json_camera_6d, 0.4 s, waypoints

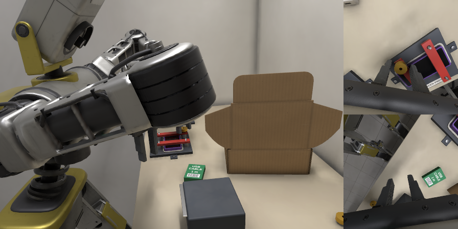R -61 99 636, 9 93 35, 62 -32 71, 32. L 45 50 919, 9 93 35, -72 30 -62, 42. Base. Camera 423, -9 -93 -35
{"right": {"position": [-0.061, 0.099, 0.636], "rotation": [-0.779, -0.154, 0.608, 0.621, -0.324, 0.714], "gripper": 0.032}, "left": {"position": [0.045, 0.050, 0.919], "rotation": [0.687, 0.199, -0.699, -0.722, 0.304, -0.622], "gripper": 0.042}, "base": [0.000, 0.000, 0.000]}

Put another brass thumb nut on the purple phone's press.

{"right": {"position": [-0.061, 0.099, 0.636], "rotation": [-0.779, -0.154, 0.608, 0.621, -0.324, 0.714], "gripper": 0.032}, "left": {"position": [0.045, 0.044, 0.917], "rotation": [0.692, 0.197, -0.695, -0.717, 0.305, -0.627], "gripper": 0.042}, "base": [0.000, 0.000, 0.000]}
